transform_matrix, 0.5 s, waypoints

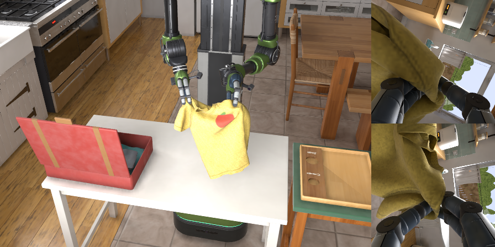R 577 -32 443, 87 36 -33, 36 -2 93, 0, tips 0 -5 145, 12 2 147, -12 3 146. L 574 153 451, 94 16 -29, 25 27 93, 0, tips 0 7 146, 12 -6 147, -12 -6 147. Base. Camera 1862 276 1232, -81 -20 -56, -23 97 -1
right matrix: -0.326 0.364 0.872 0.577 0.933 -0.022 0.358 -0.032 0.150 0.931 -0.333 0.443; gripper: 0.000; thumb: 0.000 -0.005 0.145; index: 0.012 0.002 0.147; middle: -0.012 0.003 0.146
left matrix: -0.227 0.245 0.943 0.574 0.950 0.269 0.159 0.153 -0.214 0.932 -0.294 0.451; gripper: 0.000; thumb: 0.000 0.007 0.146; index: 0.012 -0.006 0.147; middle: -0.012 -0.006 0.147
base: 0.000 0.000 0.000

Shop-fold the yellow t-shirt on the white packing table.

right matrix: -0.314 0.317 0.895 0.576 0.946 0.023 0.324 -0.037 0.082 0.948 -0.307 0.451; thumb: 0.000 0.024 0.125; index: 0.012 -0.023 0.132; middle: -0.012 -0.019 0.133
left matrix: -0.217 0.273 0.937 0.575 0.962 0.224 0.158 0.153 -0.167 0.935 -0.312 0.451; thumb: 0.000 -0.025 0.125; index: 0.012 0.021 0.132; middle: -0.012 0.020 0.133
